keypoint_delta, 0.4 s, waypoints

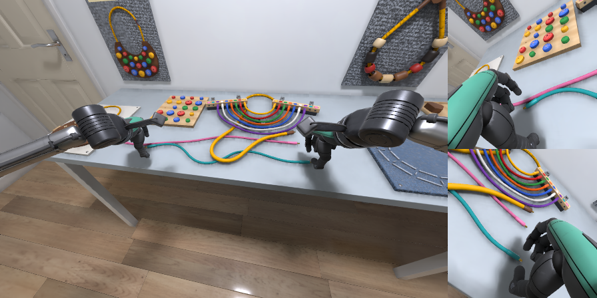R 222 333 302, 1 100 1, 6 -1 100, 15, tips 17 26 106, 17 68 108, 6 43 74, -10 40 66, -21 39 59. L -262 329 382, -6 98 21, 26 21 -94, 46, tips 14 -5 121, 15 -88 122, 6 -43 74, -10 -40 66, -22 -39 60. Base. Head 10 27. Camera 379, -3 69 72, 100 5 0

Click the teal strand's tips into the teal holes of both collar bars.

R501502504499500494500501503t500500500i500500500m500500500r500500500l500500500 L501502504501501494498500503t500500500m500500500r500500500l501500500 B492500500 E500500
